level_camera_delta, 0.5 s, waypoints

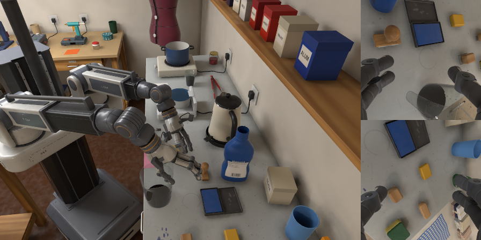R 7 595 464, 58 81 -9, 79 -59 -19, 87, tips 0 -54 147, 12 50 147, -12 50 147. L 17 676 648, 38 77 -51, -19 -48 -86, 70, tips 0 44 146, 12 -43 146, -12 -43 147. Camera 826, 0 62 78, 100 1 0

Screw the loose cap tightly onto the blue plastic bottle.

R589538611568556462505t500497499i500504499m500504499 L463554616554490544499t500499499i500500500m500500500
